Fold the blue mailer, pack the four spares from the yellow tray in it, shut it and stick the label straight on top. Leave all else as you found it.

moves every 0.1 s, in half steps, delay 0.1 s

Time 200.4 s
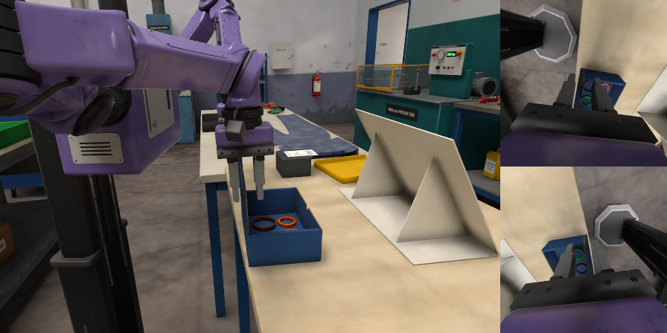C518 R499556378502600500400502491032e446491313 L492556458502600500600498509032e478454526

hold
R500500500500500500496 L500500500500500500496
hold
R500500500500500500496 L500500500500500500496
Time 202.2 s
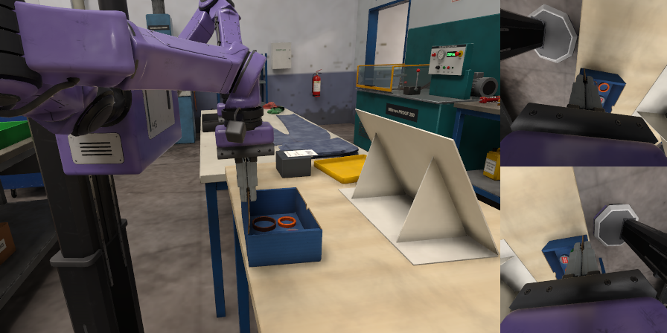C518 R500556378502600500401502489006e447491313 L493556458502600500600498506006e479455527

R538500517499414504500 L542500496501588504500
R544500526500396502500e551490520 L549500488498604502500e551560522
R544500534500386500500e554494524 L551500478498614500500e554564516
R539500541502380500500e558496527 L547500468498618500500e554564505
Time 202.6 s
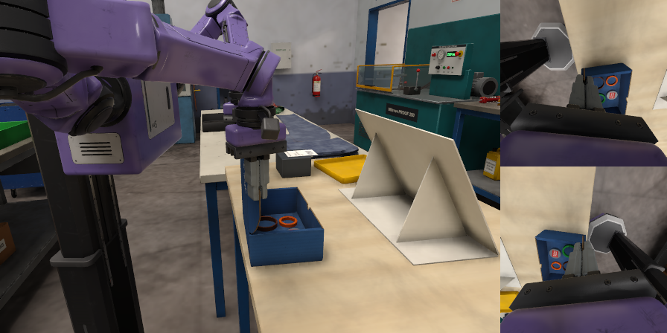C518 R505556380499600499416499446006e454488316 L499556458499600501592501461006e486463530

R534500548502380502500e559496531 L543502461496620503500e554562493
R529502551503382505500e562498532 L538502456497620505500e552562483
R523504553504386507500e562502536 L533504452495616507500e551562480
R522508551505392515500e565506540 L531508453493608514500
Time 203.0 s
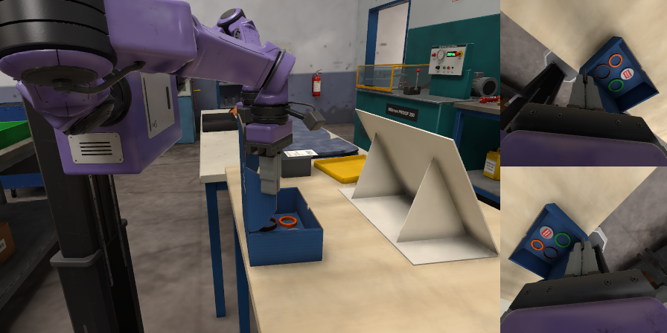C518 R511556387498600499466499406006e464488322 L505556452498600501549502413006e494473529

R522512549507402523500 L532514457488598523500
R530522539508424537500 L536524466485574536500
R540534527504454552500 L545536481484546552500
R548548515499480567500 L550548494487520566500
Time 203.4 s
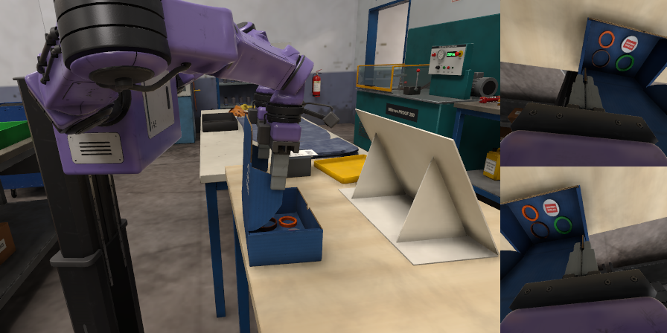C518 R515558394484599498517501401005e477489331 L510558446484599499500499400006e501484525

R551560508495494575500 L551560502491506575500
R546568505493500577506 L547568503491500577500
R539570502492500573500 L539570502493498575500
R529562502495500564500 L527564501493498565500
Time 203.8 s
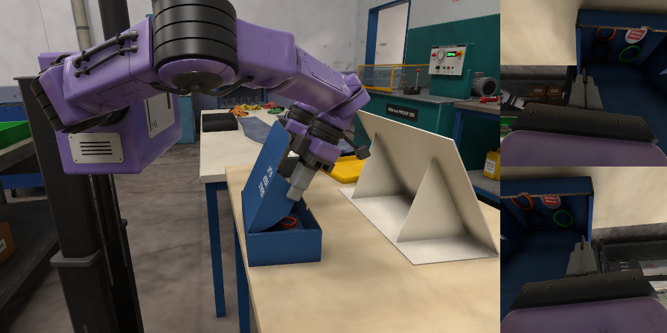C518 R523567396445583495520508402003e493495350 L518567446446584496497493400006e507499516

R519552502494500552500 L518554500495500554500
R513536502497500535500 L510538500495500538500
R506520501
hold
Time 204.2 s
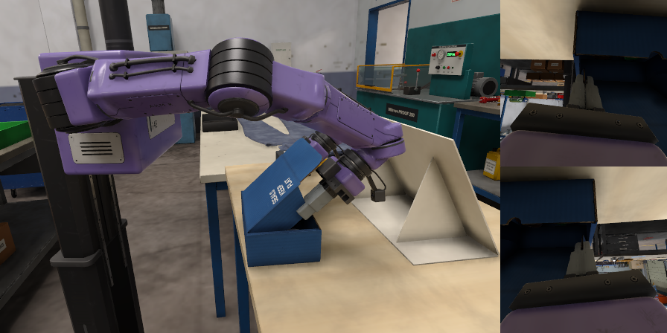C518 R526575396423564494518511402003e499506366 L522575446424565493499489401006e509511506

R500502500
L498502500
R500500500498500500500
hold
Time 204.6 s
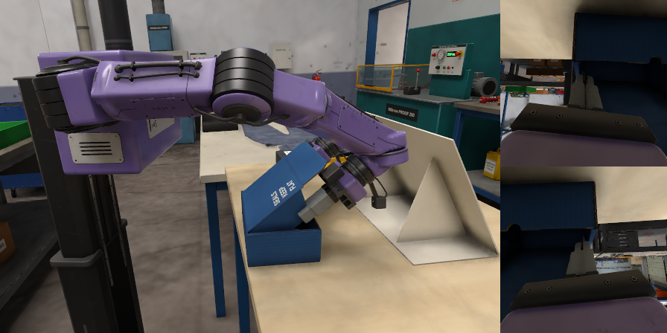C518 R526576396423563493517511402003e499506366 L522575446423563493499489401006e509511505

hold
hold
L498502498502500500540
L500502498502500500540
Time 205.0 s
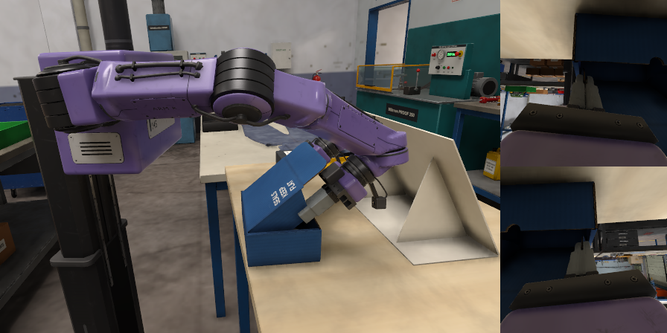C518 R526576396422563493517511402003e500506367 L522575446423563493500488401006e509511505

L500502498502500500540
L500500500500498500540
L500500500500500500537
hold
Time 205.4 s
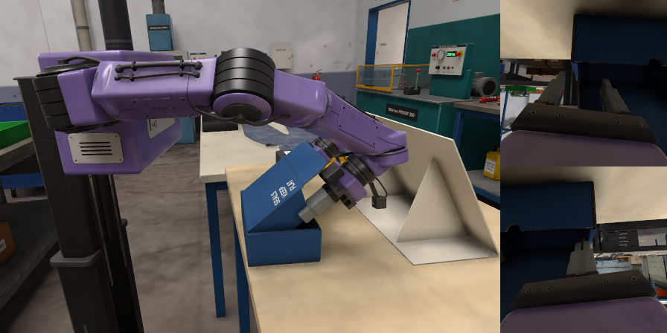C518 R526576396423563493517511402003e500506367 L522576446423563493500489401088e509512505

L506498501502498498500
L536498507510492488500
L566494521516486476500e502484498
L565492569519486472500e498468541
